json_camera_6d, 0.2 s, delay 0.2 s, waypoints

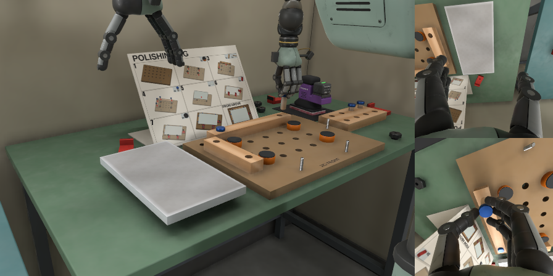R 255 -154 1167, -1 93 36, 41 33 -85, 23, tips 0 -17 145, 23 11 145, 0 23 148, -23 11 145. L -132 -156 698, 0 94 35, -89 16 -44, 126, tips 0 76 145, 23 -74 147, 0 -74 147, -23 -74 147. Base. Camera 405, 0 -93 -36
{"right": {"position": [0.255, -0.154, 1.167], "rotation": [0.912, -0.141, 0.385, 0.410, 0.334, -0.849], "gripper": 0.023, "thumb": [0.000, -0.017, 0.145], "index": [0.023, 0.011, 0.145], "middle": [0.000, 0.023, 0.148], "ring": [-0.023, 0.011, 0.145]}, "left": {"position": [-0.132, -0.156, 0.698], "rotation": [0.464, 0.313, -0.829, -0.886, 0.161, -0.435], "gripper": 0.126, "thumb": [0.000, 0.076, 0.145], "index": [0.023, -0.074, 0.147], "middle": [0.000, -0.074, 0.147], "ring": [-0.023, -0.074, 0.147]}, "base": [0.000, 0.000, 0.000]}

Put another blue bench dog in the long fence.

{"right": {"position": [0.238, -0.148, 1.163], "rotation": [0.899, -0.154, 0.411, 0.439, 0.328, -0.837], "gripper": 0.008, "thumb": [0.000, -0.010, 0.142], "index": [0.023, 0.011, 0.145], "middle": [0.000, 0.007, 0.143], "ring": [-0.023, 0.011, 0.145]}, "left": {"position": [-0.131, -0.156, 0.698], "rotation": [0.462, 0.313, -0.830, -0.887, 0.162, -0.433], "gripper": 0.126, "thumb": [0.000, 0.076, 0.145], "index": [0.023, -0.074, 0.147], "middle": [0.000, -0.074, 0.147], "ring": [-0.023, -0.074, 0.147]}, "base": [0.000, 0.000, 0.000]}
